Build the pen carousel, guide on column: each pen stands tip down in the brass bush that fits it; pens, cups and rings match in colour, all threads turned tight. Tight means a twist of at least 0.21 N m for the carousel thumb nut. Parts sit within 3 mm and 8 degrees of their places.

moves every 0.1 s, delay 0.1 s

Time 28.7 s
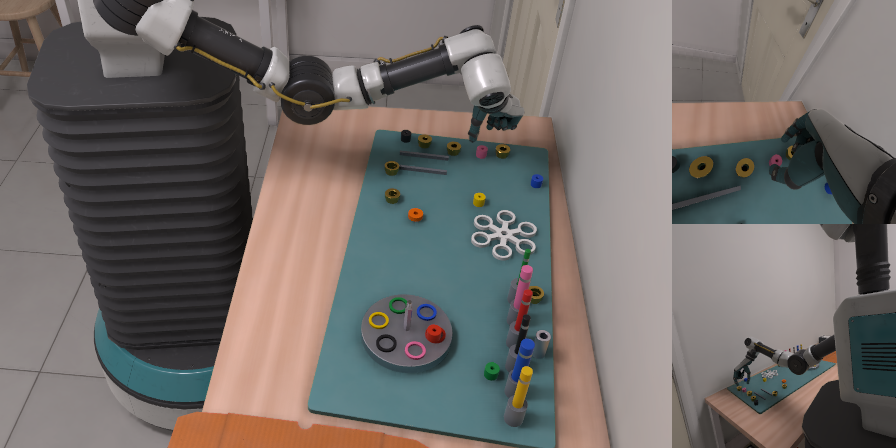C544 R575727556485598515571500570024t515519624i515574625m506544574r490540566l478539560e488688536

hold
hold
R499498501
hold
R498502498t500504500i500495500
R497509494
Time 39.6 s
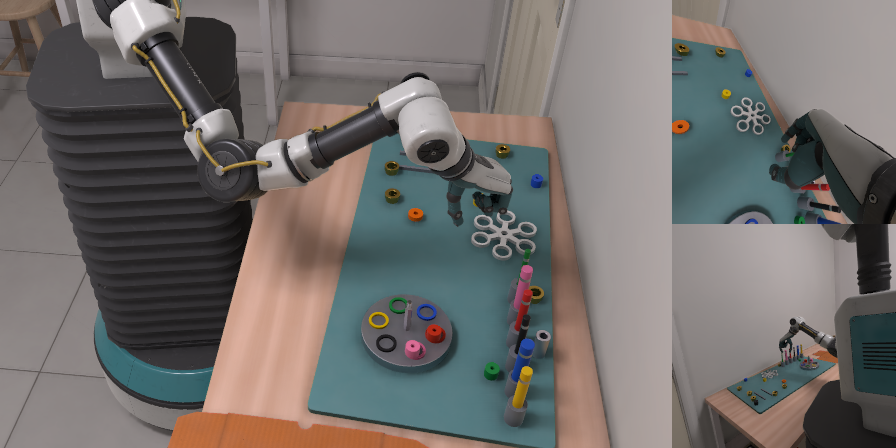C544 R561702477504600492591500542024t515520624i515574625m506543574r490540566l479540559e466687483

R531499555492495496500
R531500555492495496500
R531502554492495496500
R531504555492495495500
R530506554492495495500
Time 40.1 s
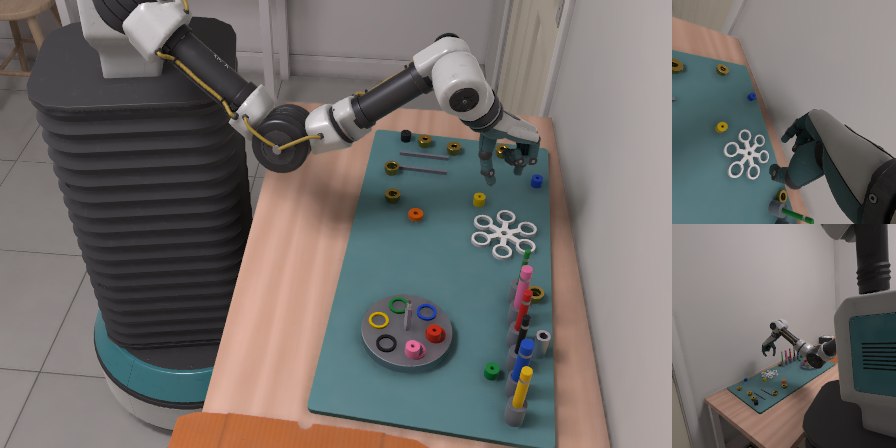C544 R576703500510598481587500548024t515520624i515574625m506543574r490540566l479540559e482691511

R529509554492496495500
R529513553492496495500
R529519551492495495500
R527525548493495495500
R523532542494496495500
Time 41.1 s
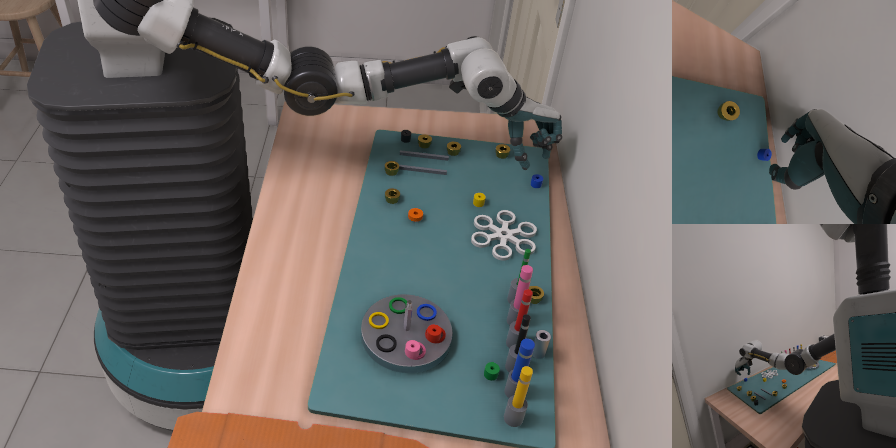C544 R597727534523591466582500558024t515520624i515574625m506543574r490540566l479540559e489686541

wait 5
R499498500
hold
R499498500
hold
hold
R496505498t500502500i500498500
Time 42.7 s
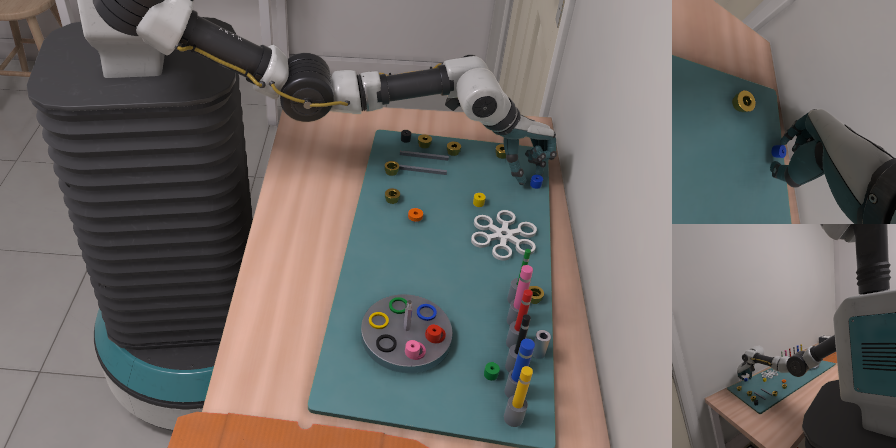C544 R596734532524591467582500558015t516525624i515567626m506543574r490540566l479540559e487688540

Rt499503500
Rt499503500i500502500
Rt499503500
Rt500504500
hold
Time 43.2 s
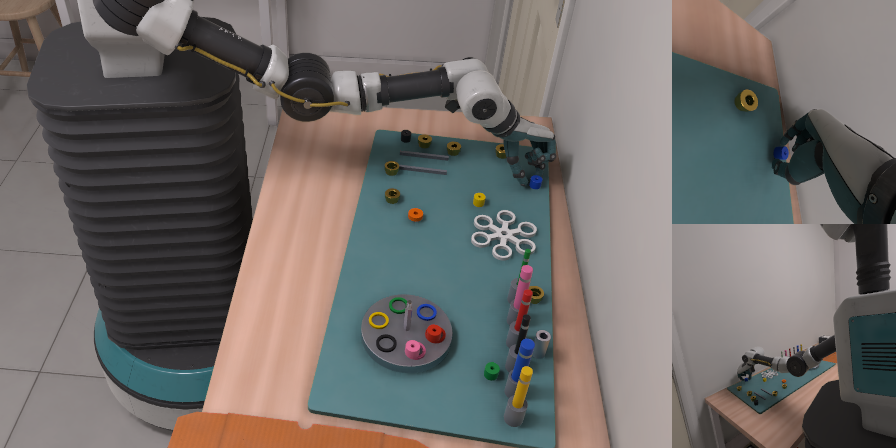C544 R596735532523591467582500558011t515530624i515569626m506543574r490540566l479540559e487688540

Rt500503500
Rt500503500
Rt500503500
Rt500503500
Rt500503500
Rt500503500
Rt500503500
Rt500503500
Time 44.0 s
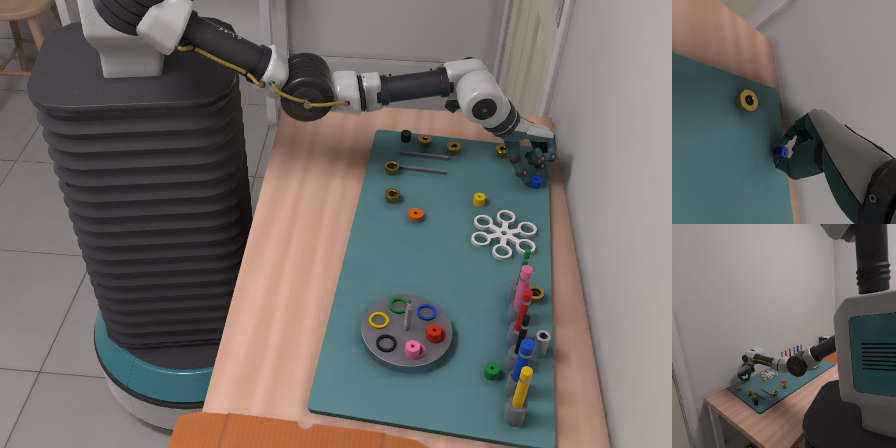C544 R596735532524591467582500558004t515537624i515569626m506543574r490540566l479540559e487688540

Rt500503500
Rt500503500
Rt500503500
Rt500503500
Rt500501500i500499500
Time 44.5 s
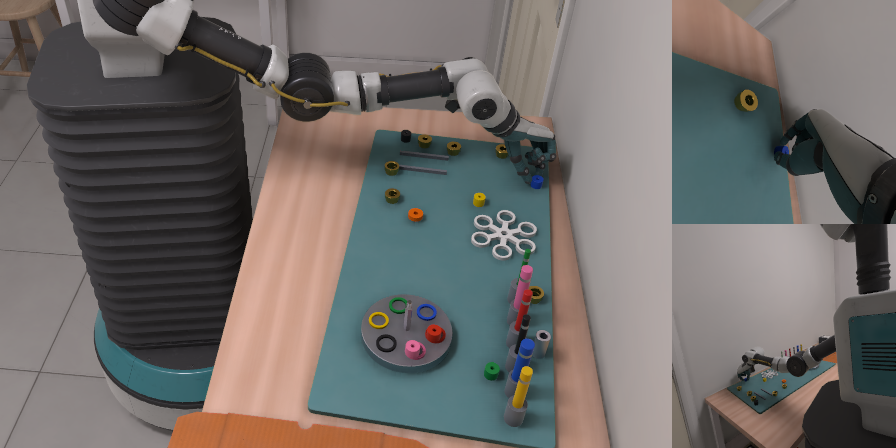C544 R596735532524591467582500558000t515541624i515569626m506543574r490540566l479540559e487688540

Rt500503499i500493499r500500499
Rt500501500i500497500r500499500
Rt500497501i500496500
Rt500477500i500508500
R500498500
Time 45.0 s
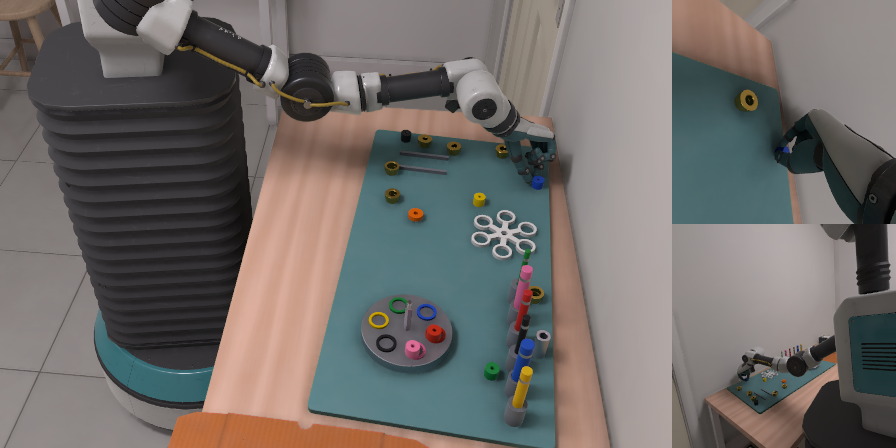C544 R596735532524591467582500558004t516536625i515566625m506543574r490540566l479540559e487688540

R502499499r500501500
R504499497t499494500
R505499497
R505499497
R503498498
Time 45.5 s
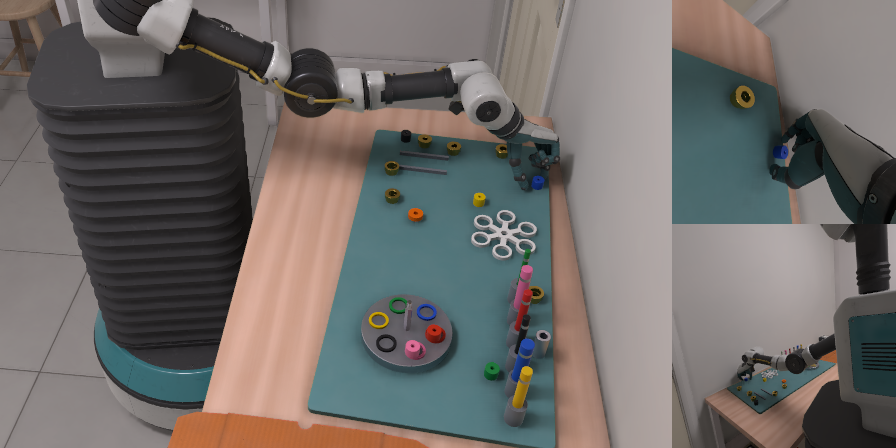C544 R598735530523591467582500558023t515520624i515573625m506543574r490540566l479540559e490684539

hold
hold
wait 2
R499498501t500507500i499496500
R500498501
Rt500506500i500496500
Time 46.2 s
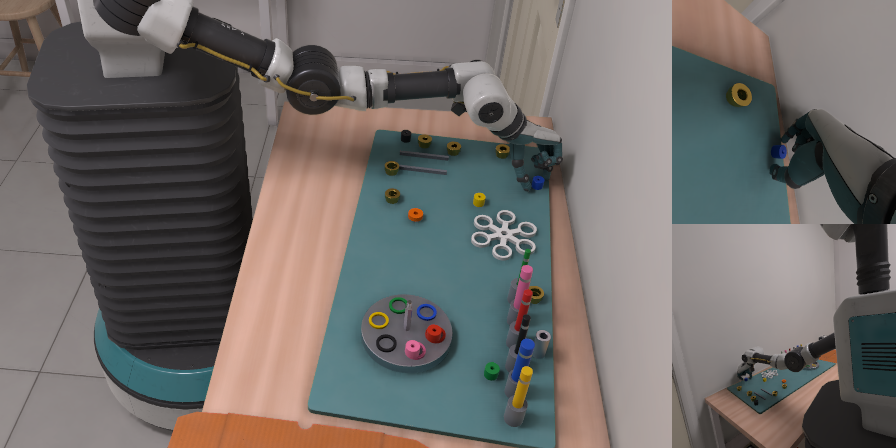C544 R599735530523591467582500558019t515523625i515571625m506543574r490540566l479540559e490683539

Rt500505500i500495500
Rt500504500i500495500
Rt500504500i500495500
Rt500504500i500495500
Rt500505500i501495500
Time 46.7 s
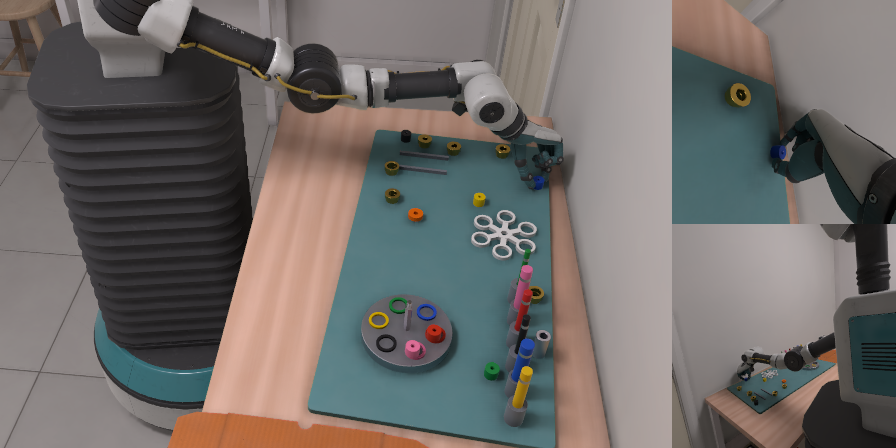C544 R599735530524591467582500558008t515530625i515565625m506543574r490540566l479540559e491683539

Rt500502499i500497499
Rt501507498i501493498m500500499r500500499l500500499
Rt501512496i502488496m500500497r500500497l500500497
Rt501514495i502486495
Rt501514496m500500497r500500497l501500497
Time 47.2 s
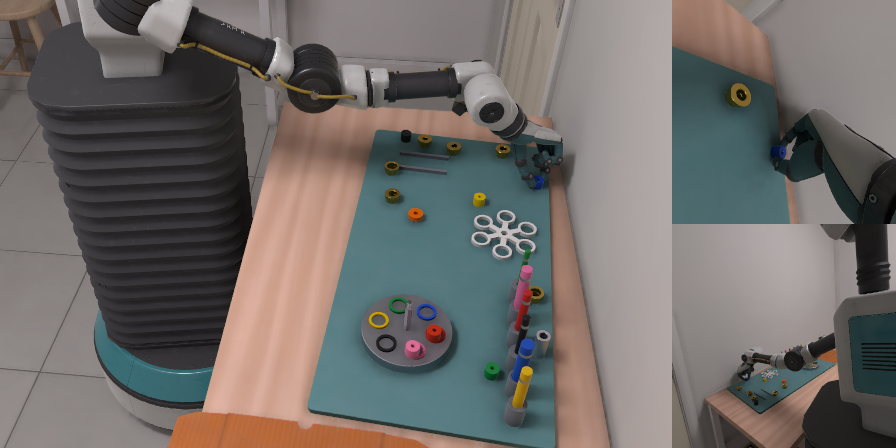C544 R599735530524591467582500558005t515532624i515563625m506543571r490540564l479540557e491683539

Rt501514496m500500497r500500497
Ri502487496m500500497r500500497l501501498
R497492499m500500497r500500497l500500498
R495483495500501500500
R488476485500502500500m500500497r500501497l500500498
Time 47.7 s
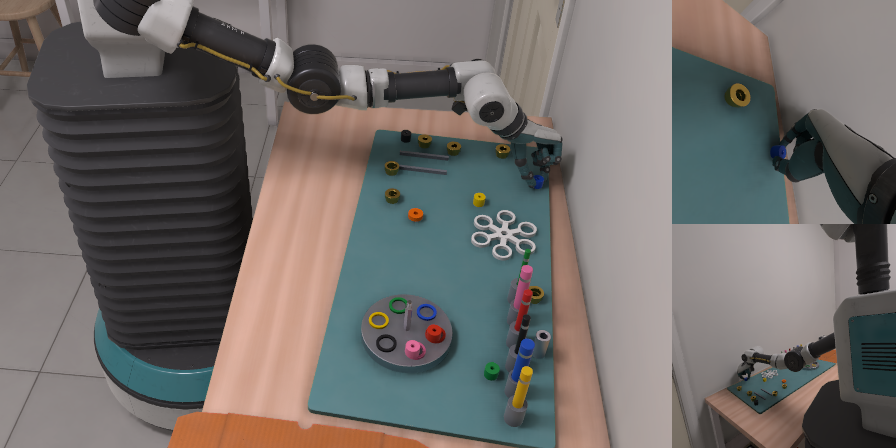C544 R598733530523591467582500557005t515532624i515563625m507543567r490540559l479540554e490684538

R478475471500504500500
R469481460500505500500m500500497l500501498
R465486455500506500500m500501498r499501499
R464490454500506500500
R464493453500506501500
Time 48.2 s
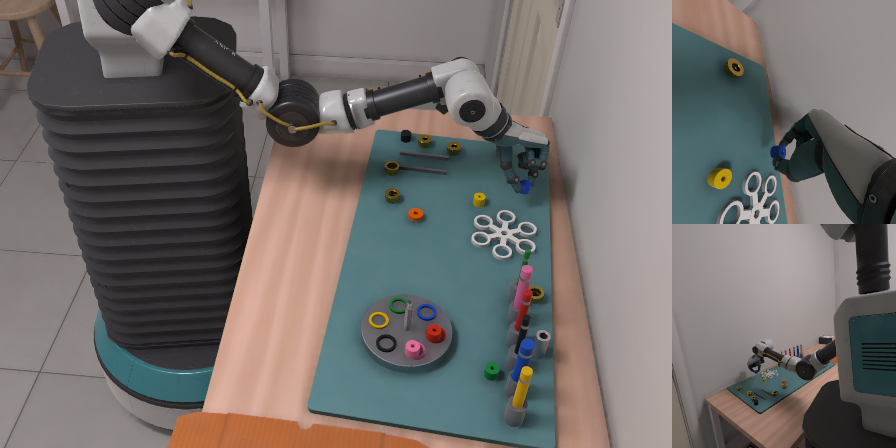C544 R585725512521591465586499551006t515532624i515563625m507544563r490542557l478541551e479698527

R464495453500506501500m500501499r500501499l500501499
R465496453500506500500
R464497453500506500500
R464498453500505500500
R464498453500505500500
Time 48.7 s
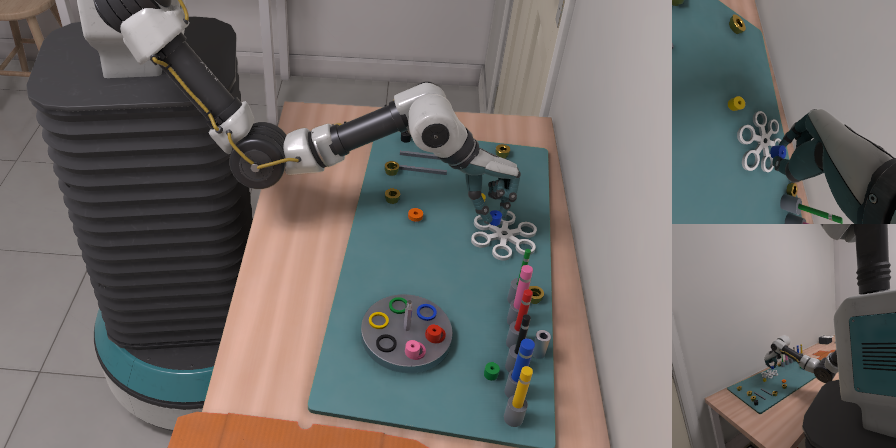C544 R567724489518591463591500542006t515532624i515563625m507545562r490542556l478542551e464705507

R465498452500506500500
R465498452500506501500
R464499452500506501500
R464500453500506500500
R465501454500506500500
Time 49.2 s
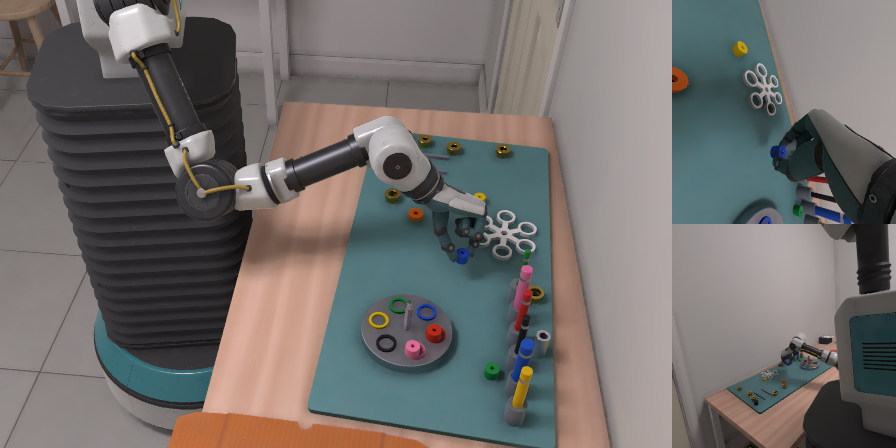C544 R550724466514591462594500533006t515532624i515563625m507545562r490542556l478542550e445700481

R467502457500506500500
R471502462500505500500
R478504472
R486506482500502500500
R492506491
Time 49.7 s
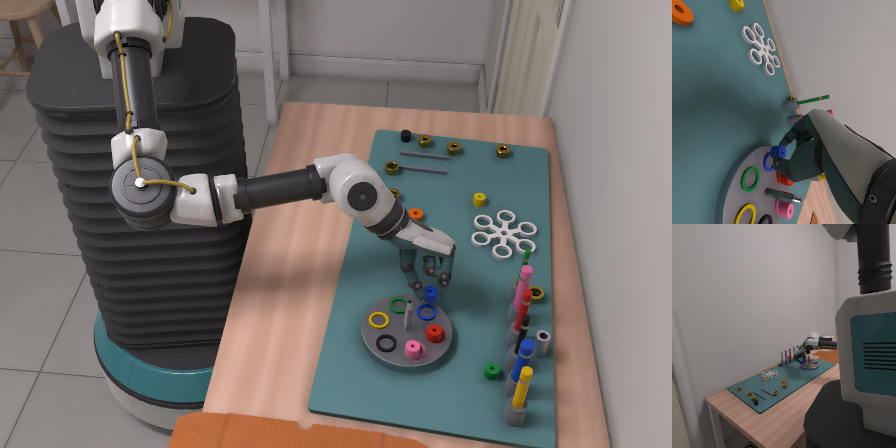C544 R537727449511591461596500527006t515532624i515563625m507545562r490542556l478542550e429682462

R496503496
hold
hold
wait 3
R500499502
hold
